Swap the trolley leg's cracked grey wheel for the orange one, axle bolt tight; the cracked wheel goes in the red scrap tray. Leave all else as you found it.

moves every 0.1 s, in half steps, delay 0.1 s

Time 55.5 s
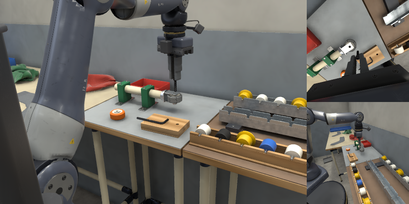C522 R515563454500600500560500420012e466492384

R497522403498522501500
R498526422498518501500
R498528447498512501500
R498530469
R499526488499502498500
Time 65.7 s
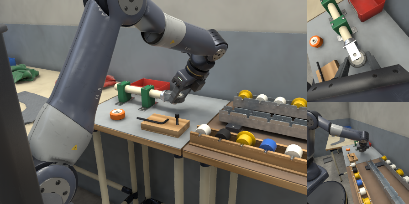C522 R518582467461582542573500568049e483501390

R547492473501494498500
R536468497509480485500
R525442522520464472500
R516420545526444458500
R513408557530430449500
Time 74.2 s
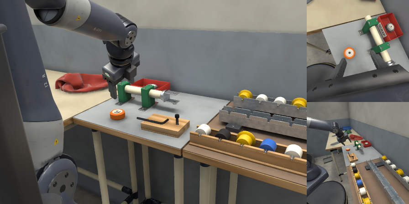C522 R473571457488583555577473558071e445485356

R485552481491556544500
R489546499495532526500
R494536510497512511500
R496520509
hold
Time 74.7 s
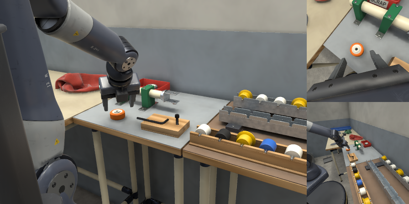C522 R470582454484582555596500528071e448485361

hold
hold
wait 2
R501500502
hold
hold
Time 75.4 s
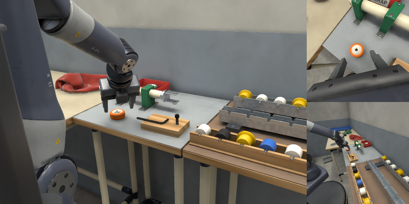C522 R470583455484582555596500528071e448485362

hold
R495514512
R490526523500500500495
R490532525
R492530523502500501494
R493528520
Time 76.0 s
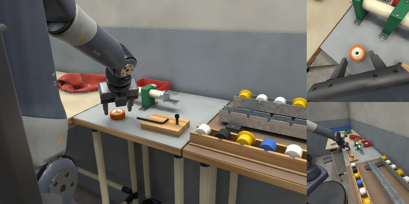C522 R468587459484582555596500528066e450486367

R496524516500500500500
R498512509
hold
R500500500
R500500500500500500460
R499500498500500500460
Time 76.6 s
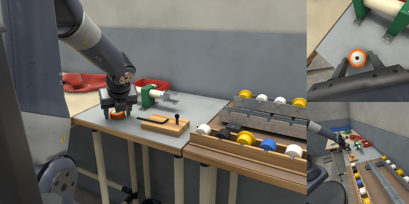C522 R467592462484582555596500528061e452487373

R499500498500500500460
R500500500500500500460
R500500500500500500490
R500500500500500500490
R502500499500500500490
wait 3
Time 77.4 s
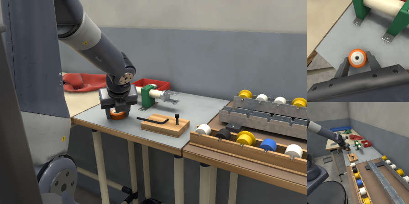C522 R467592462484582555596500528050e452487373

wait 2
R502478499
R504456501
R513438501500496500500
R525428500500494500500
R541414499500492500500
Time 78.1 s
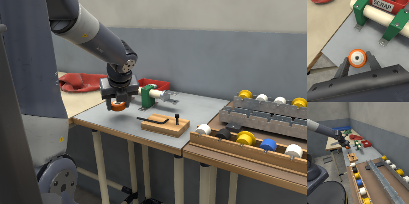C522 R470580462482582555595500531050e450486366

R553408498498488501500
R566410499498486501500
R576416498500484500500
R586432498500482500500
R595448500500480500500
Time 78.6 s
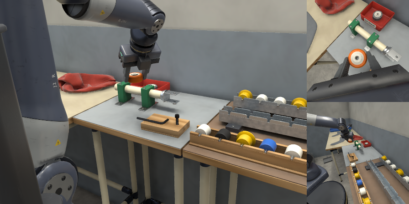C522 R488557461475582551590500543050e454486367

R601480500500480500500
R603510498500478500500
R598542497500480500500
R588566497500482500500
R576580498502484499500
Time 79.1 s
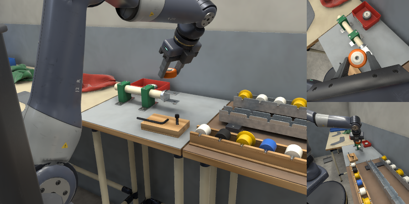C522 R513560461467582546581500558050e469491378

R565584497502486499500
R548578500500490500500
R530566504500492500500
R506542509
R489520513502498499500
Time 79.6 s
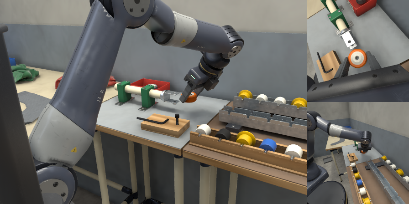C522 R527581461461582542574501567050e486502387

R486506510
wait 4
R498498499
hold
R498498499
hold
hold
hold
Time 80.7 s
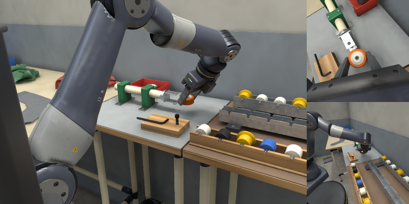C522 R524582463461582543574500567050e486502389

R496498501
R491498504498498501500
R489500505
R489500505
R489498505
R489498505
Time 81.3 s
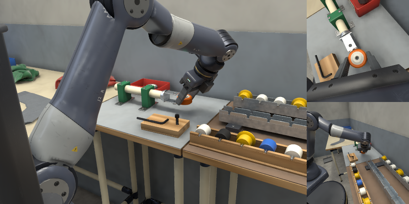C522 R523582464461582542573501568050e486502389

R491498504
R491498504
R489498505
R489498507
R491498506
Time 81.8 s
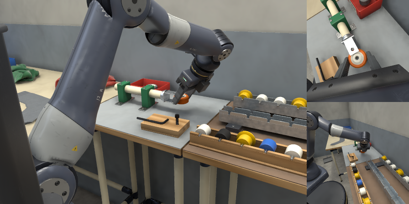C522 R520582466461582542573501568050e484502390

R491498504
R489498505
R489498505
R489500505
R491500504
